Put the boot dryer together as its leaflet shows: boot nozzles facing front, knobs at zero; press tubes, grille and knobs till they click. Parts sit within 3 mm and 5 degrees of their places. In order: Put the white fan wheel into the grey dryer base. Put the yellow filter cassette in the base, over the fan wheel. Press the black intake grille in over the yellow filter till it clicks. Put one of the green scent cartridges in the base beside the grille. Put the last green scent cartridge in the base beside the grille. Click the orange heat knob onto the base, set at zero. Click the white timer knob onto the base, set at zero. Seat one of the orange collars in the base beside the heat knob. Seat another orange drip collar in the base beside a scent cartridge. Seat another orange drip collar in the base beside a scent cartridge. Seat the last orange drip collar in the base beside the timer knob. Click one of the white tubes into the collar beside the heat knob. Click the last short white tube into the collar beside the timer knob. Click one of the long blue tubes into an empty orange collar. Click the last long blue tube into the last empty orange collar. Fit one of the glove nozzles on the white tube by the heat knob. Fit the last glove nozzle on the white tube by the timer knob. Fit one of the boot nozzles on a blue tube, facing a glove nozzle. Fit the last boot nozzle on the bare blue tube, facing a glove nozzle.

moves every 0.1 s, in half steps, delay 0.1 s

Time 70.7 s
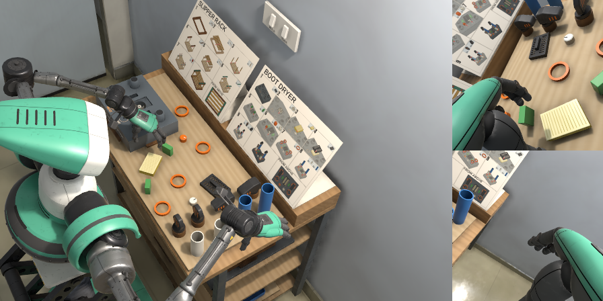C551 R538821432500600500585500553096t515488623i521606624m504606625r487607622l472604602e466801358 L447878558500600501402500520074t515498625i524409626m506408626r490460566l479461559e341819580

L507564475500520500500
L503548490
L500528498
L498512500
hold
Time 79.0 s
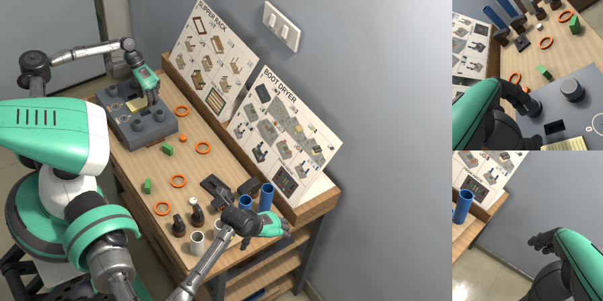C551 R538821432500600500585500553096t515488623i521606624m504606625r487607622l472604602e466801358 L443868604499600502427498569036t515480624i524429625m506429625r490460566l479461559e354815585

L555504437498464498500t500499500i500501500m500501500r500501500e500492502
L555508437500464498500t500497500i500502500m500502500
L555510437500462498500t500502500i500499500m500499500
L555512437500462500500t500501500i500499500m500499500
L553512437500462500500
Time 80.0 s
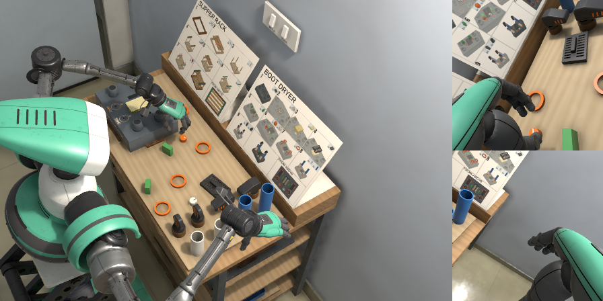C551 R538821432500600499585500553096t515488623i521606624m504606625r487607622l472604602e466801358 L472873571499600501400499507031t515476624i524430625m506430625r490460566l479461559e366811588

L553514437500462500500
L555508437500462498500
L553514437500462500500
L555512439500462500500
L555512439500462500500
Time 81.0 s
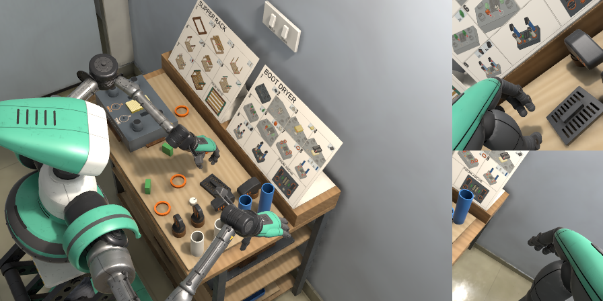C551 R538821432500600499585500553096t515488623i521606624m504606625r487607622l472604602e466801358 L501879539500600501419500442031t515476624i524430625m506430625r490460566l479461559e416809575

L535530460502478498500
L521532477502488500500
L507528491500496500500
L500518498
hold
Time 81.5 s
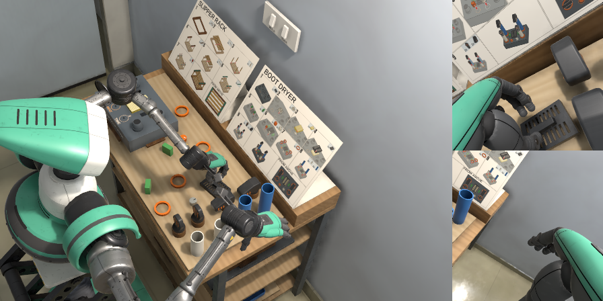C551 R539821432500600500585500553096t515488623i521606624m504606625r487607622l472604602e466801358 L509887530500600502430501429031t515476624i524430625m506430625r490460566l479461559e429814564

hold
hold
L500510502t500496500i500504500m500504500
L498520504
L498526502i500504500m500505500
L500524502t500497500i500505500m500505500
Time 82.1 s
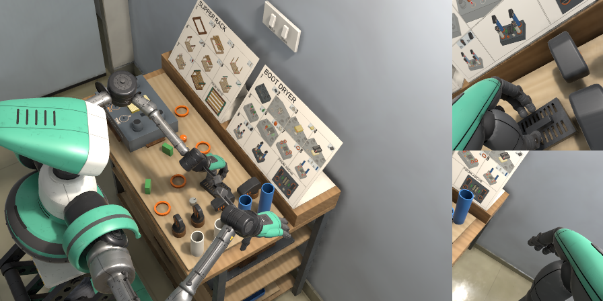C551 R538821432500600500585500553096t515488623i521606624m504606625r487607622l472604602e466801358 L508890530500600501430501429026t515474624i524433625m506433625r490460566l479461559e429815564

L500522500t500497500m500505500
L500516498i500505500m500505500
L500510498t500497500i500505500m500505500
L500506500t500497500i500505500m500505500
Lt500497500i500505500m500505500
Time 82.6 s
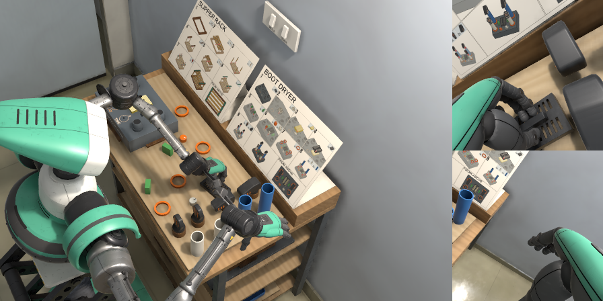C551 R538821432500600500585500553096t515488623i521606624m504606625r487607622l472604602e466801358 L509895530500600501430501429015t515470624i524440625m506440625r490460566l479461559e429818564

Lt500496500i500505500m500502500
Li500506500m500499500
L498500500t500496499i499503499m500503499
L496488500t501485495i498507496m500508496r500499498l500499498e498488502
L493474507500498500500t502475490i497511494m499513494r500500497l500500497e493480507
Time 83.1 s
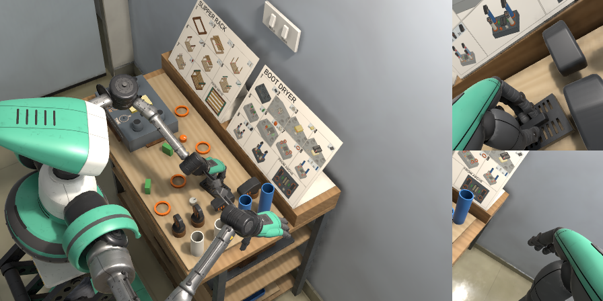C551 R538821432500600500585500553096t515488623i521606624m504606625r487607622l472604602e466801358 L509895530500600501430501429009t515468625i524444626m506443625r490460566l479461559e429818564

L482460520500492500500t503473488i497513494m499513493l501500497e482474518
L466458538500484500500t503473489r500500497l501499498e471474528
L448458557500476500500i498514495r500500497l501499498e458476537
L438460570500468500500i498514494l500500498e445476545
L431464577500464502500r500500497l500500498e439480546
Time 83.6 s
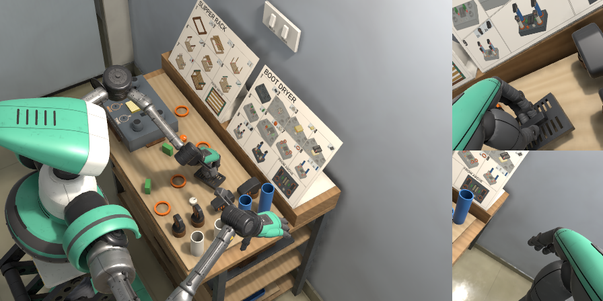C551 R539821432500600500585500553096t515488623i521606624m504606625r487607622l472604602e466801358 L502886538501600502438502422006t516466624i523444625m506445625r490460562l479460556e423812570

L427466581500462502500e436482542
L427468581500462502500r500499497l500499498e434484538
L427468581500464502500e432486534
L427468581500464502500e429486531
L425466583500462502500r500499498l500499498e429492527
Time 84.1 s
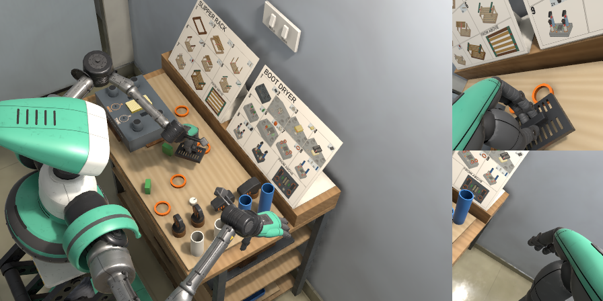C551 R538821432500600500585500553096t515488623i521606624m504606625r487607622l472604602e466801358 L483877559500600501467501406006t516466624i523445625m506445625r490459558l479459553e406808581

L425468583500462502500e426490523
L427468583500462500500
L427468581500462502500r500499499
L427468581500462502500
L425468581500464502500
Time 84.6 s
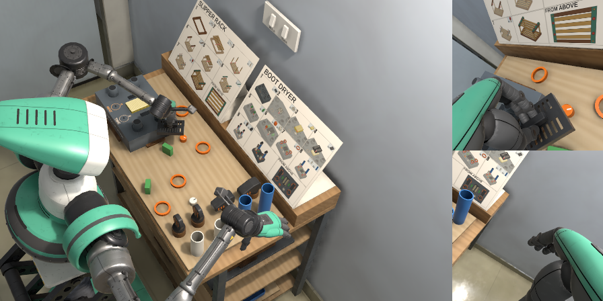C551 R538821432500600500585500553096t515488623i521606624m504606625r487607622l472604602e466801358 L464869580500600501500501400006t516466624i523445625m506445625r490459556l478459551e386806587

L425472583500464502500e430502504
L425478583500462502500e438500501
L425486583502462500500
L427502583502464500500
L431518579500466502500
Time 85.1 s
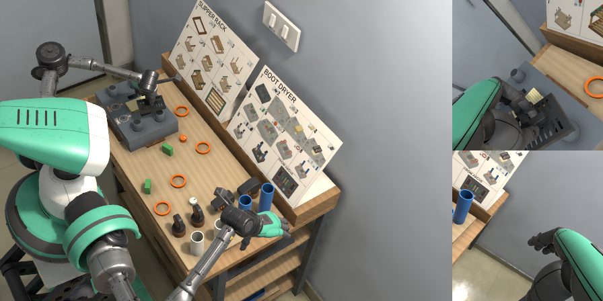C551 R538821432500600500585500553096t515488623i521606624m504606625r487607622l472604602e466801358 L444863602500600500533500406006t516466624i523445625m506445625r490458556l478459551e368808588

L447540559500470502500
L466552538502478502500
L484550518502488500500
L495536507e500502500
L498518500
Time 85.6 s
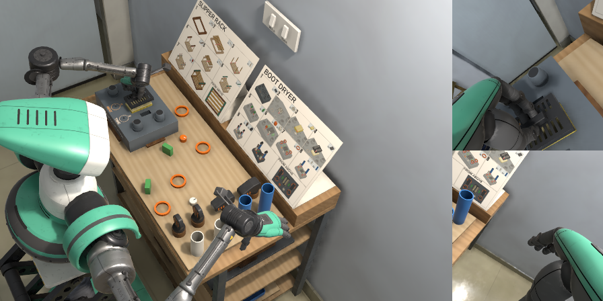C551 R538821432500600500585500553096t515488623i521606624m504606625r487607622l472604602e466801358 L432872616499600500554501416006t516466624i523445625m506445625r490458556l478459551e362813587

hold
hold
hold
L502502502498502502500
L500504502498504504500
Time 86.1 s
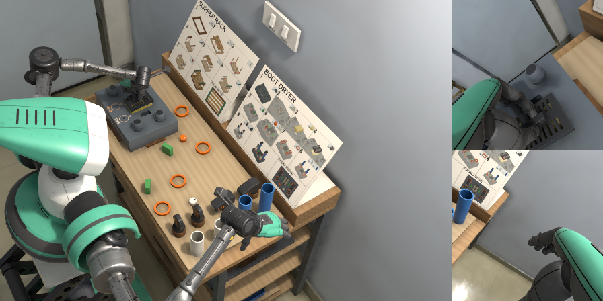C551 R538821432500600500585500553096t515488623i521606624m504606625r487607622l472604602e466801358 L432875616500600501554501416006t516466624i523445625m506445625r490458556l478459551e362812587

L500510502498502504500
L500512502
L500516500
L500518500
L500518500
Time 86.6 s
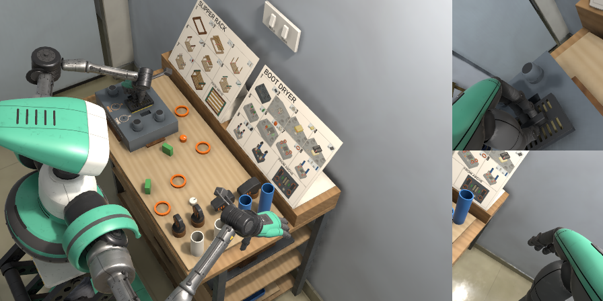C551 R538821432500600500585500553096t515488623i521606624m504606625r487607622l472604602e466801358 L432878616497600500553501415006t516466624i523445625m506445625r490458556l478459551e364813588

L500514500
L500520500
L500526500
hold
hold
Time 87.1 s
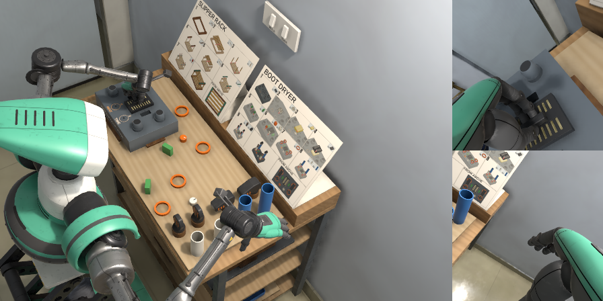C551 R538821431500600500585500553096t515488623i521606624m504606625r487607622l472604602e466801358 L432879616498600501553502415006t515466624i523445625m506445625r490458556l478459551e364813588

L500514500
L500504500
L500498500
L500494500
L502492500
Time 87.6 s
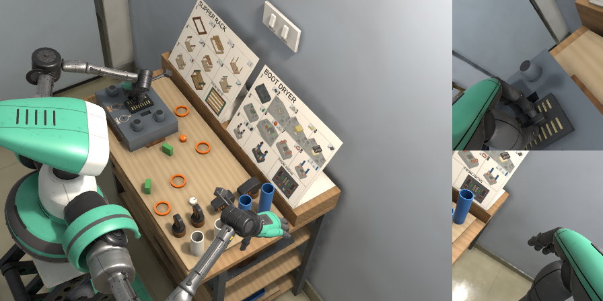C551 R538821432500600499585500553096t515488623i521606624m504606625r487607622l472604602e466801358 L432879616497600500553501415006t515466624i523445625m506445625r490458556l478459551e364814588

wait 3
L502496500t501486496i499507498m499507497
L502500500t501500500i500501500m500501500
Lt500501500i500499500m500499500
Lt500501500i500498500m500498500
Lt500501499i500498499m500498499
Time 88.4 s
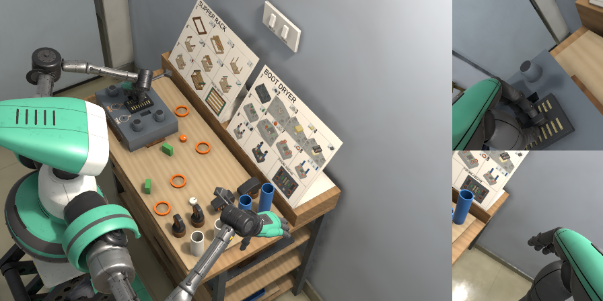C551 R538821432500600500585500553096t515488623i521606624m504606625r487607622l472604602e466801358 L432879616497600500553501415009t515468624i523443626m506443625r490458556l478459551e364813588

L500496498t500502499i500498499m500498499
L498484498t500508500i500490500m500490500r500500503l500501503
L498470498t500513500i500485500m500485500r500501503
L500452498500502500500t500517501i500482501m500482501r500502507l501502506
L503434492500506500500t500516500i500483500m500483500l500501504
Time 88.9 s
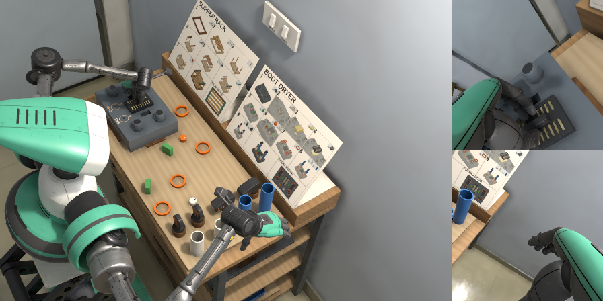C551 R538821432500600500585500553096t515488623i521606624m504606625r487607622l472604602e466801358 L432876616497600500553501415026t515475624i523433625m506434625r490458558l478459553e363813587

L513420474500512500500t500510500e494476499
L523420453500516500500t500505500m500494500r500500502l500500502
L534444429500516500500r500500502
L542474410500516500500l501500502
L547502402500518500500r500500502
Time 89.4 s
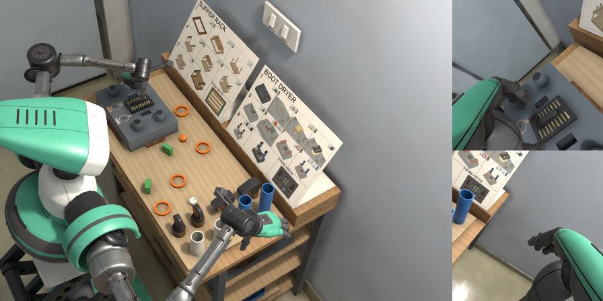C551 R538821432500600500585500553096t515488623i521606624m504606625r487607622l472604602e466801358 L436858607498600501544501410058t515490624i523417625m506417625r490460564l478461558e364808587

L544520400500518500500e555484504
L540530399498518500500l500500501
L534532397498518500500e562480499
L528532394498518500500e564478494
L521530393500518498500e567474490
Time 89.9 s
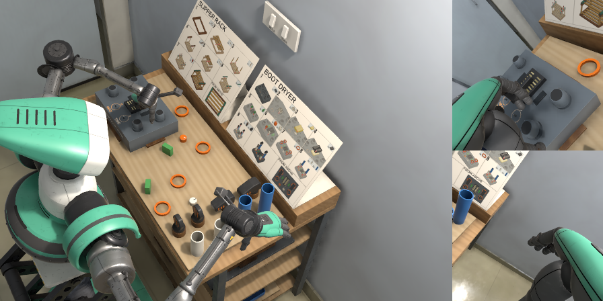C551 R538821432500600499585500553096t515488623i521606624m504606625r487607622l472604602e466801358 L447863580498600501529502404059t515490624i523417625m506417625r490460566l479461559e378804587

Re498496500 L512530394498518498500e569472484
L505530393498518500500e570482482
L497532394498516500500e574494479
L495530392498518498500e579484466
Re502504500 L491532394498518498500e584482460
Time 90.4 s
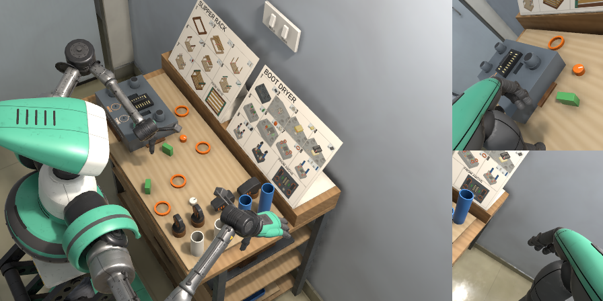C551 R538821432500600499585500553096t515488623i521606624m504606625r487607622l472604602e465800358 L450871552499600502513502401059t515490624i523417625m506417625r490460566l479461560e397799582

L490534398498516500500e584498458
L492540414498514502500
L494540436498512500500
L498538464
L498532484
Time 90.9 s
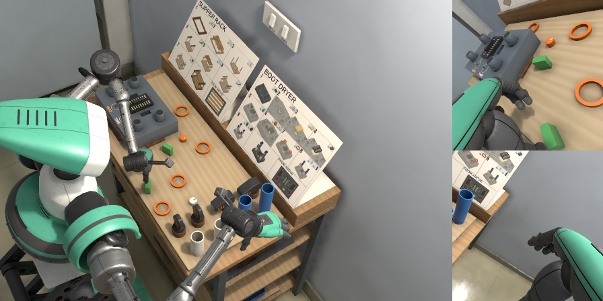C551 R539821432500600500585500553096t515488623i521606624m504606625r487607622l472604602e466801358 L448881528500600502499502400059t515490624i523417625m506417625r490460566l479461560e418800572

L498518496
hold
L500500500
hold
L500502500t500497500i500503500m500503500
L500510502t500494500i500505500m500505500
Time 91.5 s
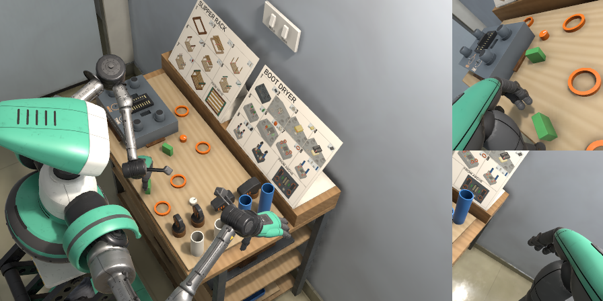C551 R538821432500600500585500553096t515488623i521606624m504606625r487607622l472604602e466801358 L448885526500600501498501400059t515490624i523417625m506417625r490460566l479461560e421803570

L500520502i500505500m500505500
L500526502t500495500i500505500m500505500
L500526500t500496500i500505500m500505500
L500522500t500496500i500505500m500505500
L500516500t500496500i500505500m500505500
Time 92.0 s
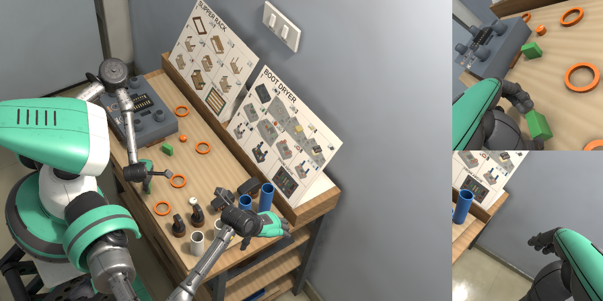C551 R538821432500600500585500553096t515488623i521606624m504606625r487607622l472604602e466801358 L448891526500600501498501400044t515483624i523424625m506424625r490460566l479461560e422806570

L500510500t500496500i500504500m500505500
L500506500t500496500i500504500m500505500
Lt500499500i501500500m500501500
Lt500494499i500502500m500502499r500500499l500500499
Lt501488498i500504499m500504498r500500497l500500497
Lt501485497i499506499m500506498l501500497
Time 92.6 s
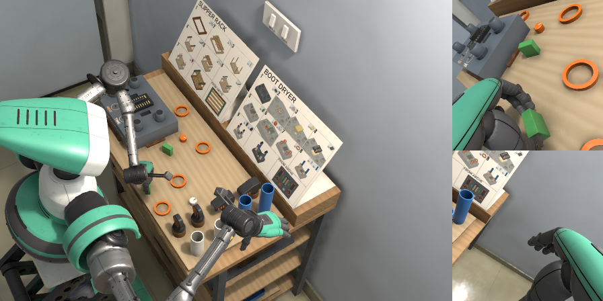C551 R538821432500600500585500553096t515488623i521606624m504606625r487607622l472604602e466801358 L448893526500600501498501400037t515480624i524428625m506428625r490460566l479461559e423807570

L500488502r500500497
L499472508500502500500t501486497i499507498m500508498r500500497l501499498e487476506
L499458528500506500500l500500498
L500454548500512500500r500500497l500500498
L501454574500518500500i499507499r500500497l500500498
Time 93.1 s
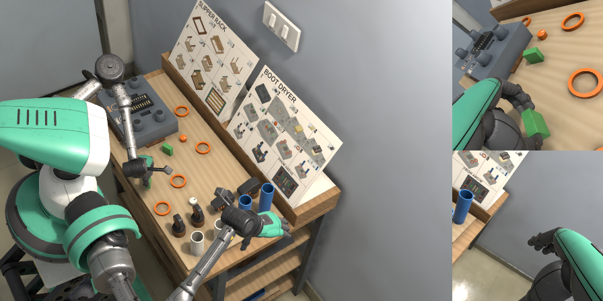C551 R539821432500600500585500553096t515488623i521606624m504606625r487607622l472604602e466801358 L448887530500600501495501400035t515479624i524429625m507429625r491460561l479460555e419803572

L501456593500524500500
L500456603500526500500r499499497l500499498e367474546
L498458605502526500500
L496458603502526500500e353518532
L494458603502528500500r500499499l500499499e354552521
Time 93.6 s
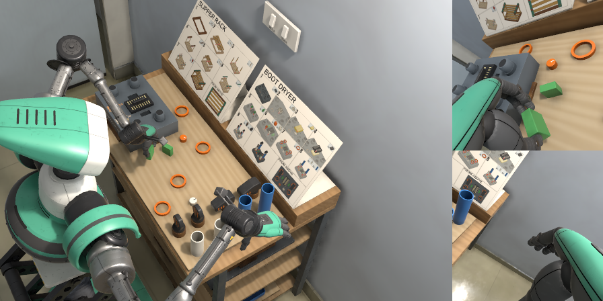C551 R538821432500600500585500553096t515488623i521606624m504606625r487607622l472604602e466801358 L449875555500600501474501404035t515479624i523429625m507429625r490459557l478459552e388796584

L490458606502526500500e356562509
L483458607502526500500e370558491
L476458606502526500500r500498499l500500499e383556478
L472456602502526500500
L467460599500526500500
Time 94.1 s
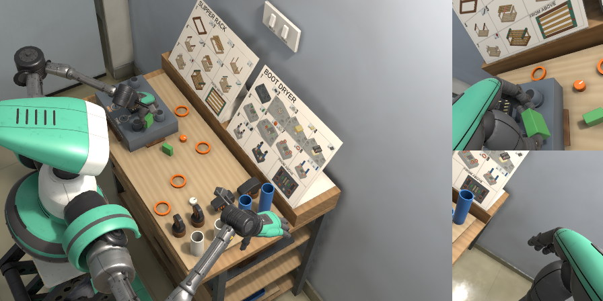C551 R538821432500600500585500553096t515488623i521606624m504606625r487607622l472604602e466801358 L445864583500600501451500413035t515479624i523429625m507429625r490458556l478458551e352810585

L463460599500528500500
L457460600502528500500
L453464598502526500500
L451480596500526500500e471536477
L451500594500526500500e478530483
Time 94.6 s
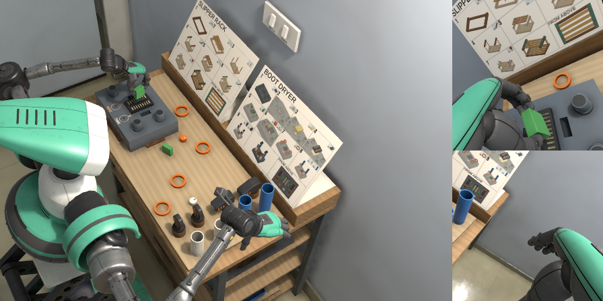C551 R538821432500600500585500553096t515488623i521606624m504606625r487607622l472604602e466801358 L434855609500600500431500427035t515479624i523429625m507429625r490457556l478458551e335821577

L460534583502526500500
L466568567502526500500
L479582541502522500500
L488576522502516500500
L497558506
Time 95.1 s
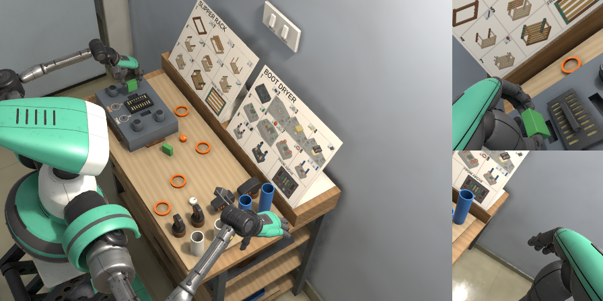C551 R538821432500600500585500553096t515488623i521606624m504606625r487607622l472604602e466801358 L425868626500600500417500444035t515479624i523429625m507429625r490457556l478458551e331826574

L500542502500502500500
L500522500
hold
hold
hold
L500500498502502500500
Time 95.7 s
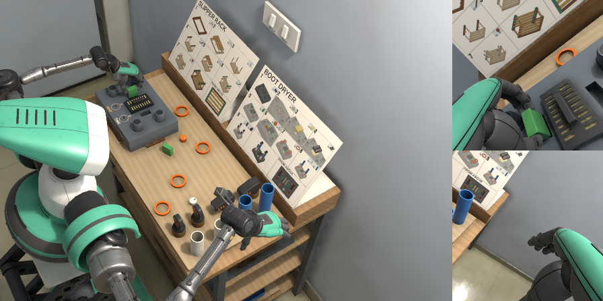C551 R538821432500600500585500553096t515488623i521606624m504606625r487607622l472604602e466801358 L425876627500600500416500446035t515479624i523429625m507429625r490457556l478458551e331826573

L500504498504504500500
L500510500
L500516500
L500522500
L500524500
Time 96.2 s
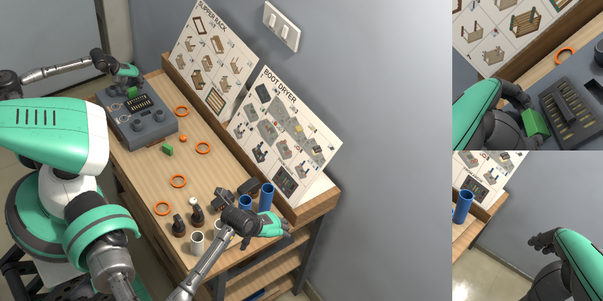C551 R538821432500600500585500553096t515488623i521606624m504606625r487607622l472604602e466801358 L425878627500600502415501447035t515479624i523429625m507429625r490457556l478458551e330826573

L500522500e500492502
L500516500e500490502
L500508500e500492502
hold
hold
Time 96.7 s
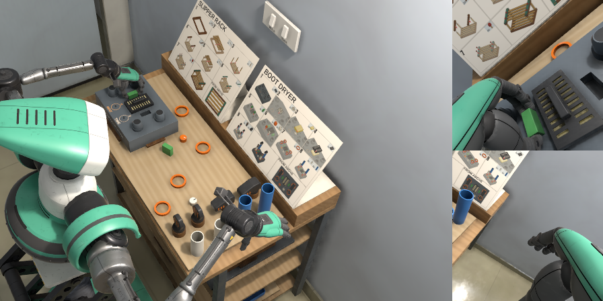C551 R538821432500600500585500553096t515488623i521606624m504606625r487607622l472604602e466801358 L425883627500600502415501447035t515479624i523429625m507429625r490457556l478458551e331825574

hold
L500502500t501489498i500505499m499505498
Lt500496500i500502500m500502500
Lt500501500i500499500m500499500
Lt500501500i500499500
Lt500502500i500498500m500498500
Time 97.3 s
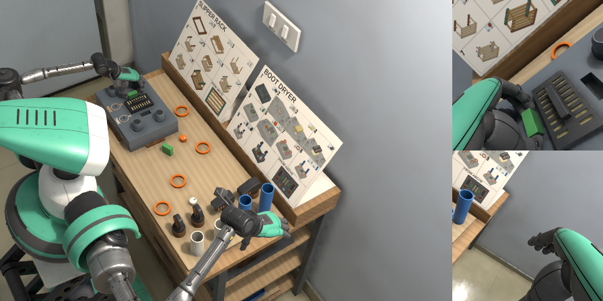C551 R538821432500600500585500553096t515488623i521606624m504606625r487607622l472604602e466801358 L425883627500600502415501447038t515481624i524428625m507428625r490457556l478458551e331825574

L500498500t500502500i500497500m500498500
L500484498t500506500i500494500m500493500r500501501l500501501
L500468498t500509500i500490500m500490500r500501502
L502448498500506500500t500507500i500492500r500502506l501502505
L507436491500512500500r500501504l501501504
L519436474500522500500r500503504
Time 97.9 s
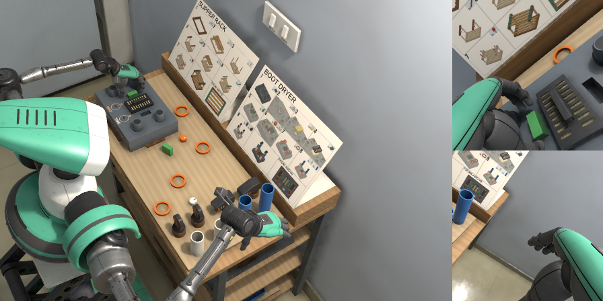C551 R538821432500600500585500553096t515488623i521606624m504606625r487607622l472604602e466801358 L425877626500600502414501449056t515489624i524418625m507418625r490458558l478460552e330825573

L531444456498532500500r500502503l501501503
L539464441498538500500r500501503
L546482430500540500500r500500502l501501503
L549500424500540500500r500500502l500500502
L549510424498540500500r500499501
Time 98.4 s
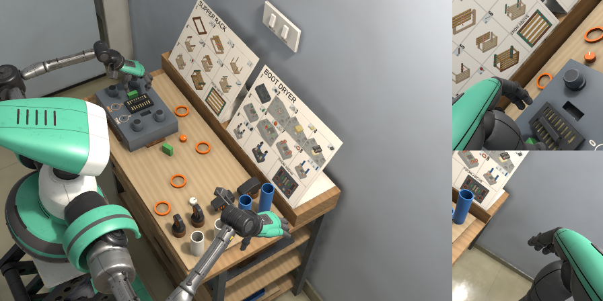C551 R538821432500600500585500553096t515488623i521606624m504606625r487607622l472604602e466801358 L433865614500600501403501475058t515490624i524417625m507417625r490461564l479462558e333822575

L548518426498540500500r500499501
L548520428498540500500r500499501
L548524428498538500500
L548526428500538500500l500500501
L548526426500540500500e549478524
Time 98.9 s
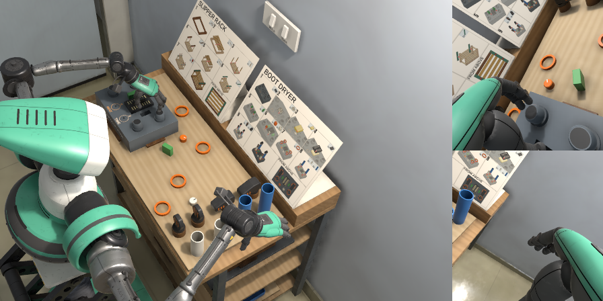C551 R538821432500600500585500553096t515488623i521606624m504606625r487607622l472604602e466801358 L446869594500600500401500511058t515490624i524417625m507417625r490460566l479461559e341818581

L548526426498540500500e557474523
L546526430500538498500e561470523
L542532433500538500500e564480516
L538534443500534500500e562490515
L531538454498526500500e552496510
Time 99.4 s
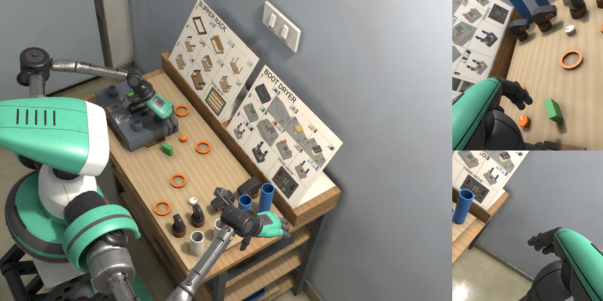C551 R538821432500600499585500553096t515488623i521606624m504606625r487607622l472604602e466801358 L459877575500600501411499546058t515490624i524417625m507417625r490460566l479461560e357812586

L517538472498514498500e533502506
L507530489500506498500
L500520496
L500504500
hold
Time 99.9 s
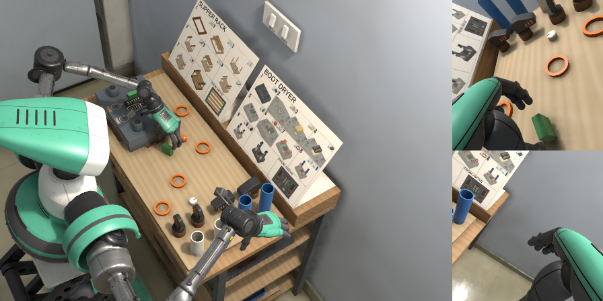C551 R538821432500600500585500553096t515488623i521606624m504606625r487607622l472604602e466801358 L463885569500600500418499557058t515490624i524417625m507417625r490460566l479461560e365812588

hold
L500510500t500497500i500503500m500503500
L500522502500498500500t500494500i500505500m500505500
L500528502i500505500m500505500
L498526502t500495500i500505500m500505500
